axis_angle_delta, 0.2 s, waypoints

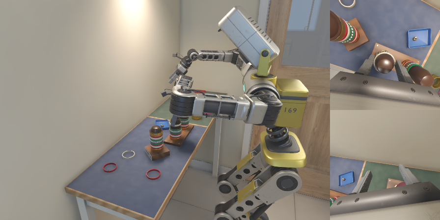R 540 -379 195, 65 13 -74, 21 -98 1, 76. L 425 32 112, 25 0 -97, -1 -100 0, 59. Base. Camera 190 1043 640, 24 -88 -41, -97 -25 -3

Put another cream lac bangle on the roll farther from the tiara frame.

right position: 0.0 0.0 0.0
left position: 0.0 0.0 -1.4; rotation: -0.66 -0.67 -0.34 0.1; gripper: 5.6
base: 0.0 0.0 0.0
